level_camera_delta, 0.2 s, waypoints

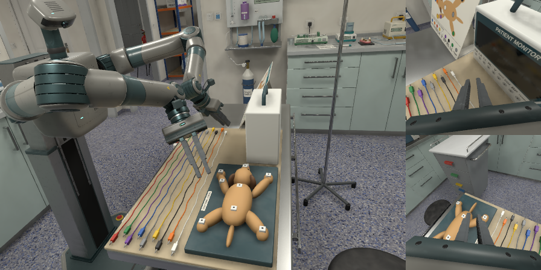R -45 450 661, 32 75 -59, -95 26 -18, 18. L 52 512 1134, 51 78 37, 70 -12 -70, 19. Base. Camera 641, -4 44 89, 99 10 0

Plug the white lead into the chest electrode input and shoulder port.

R473514488496520511500 L493500516508479502500 B500500500
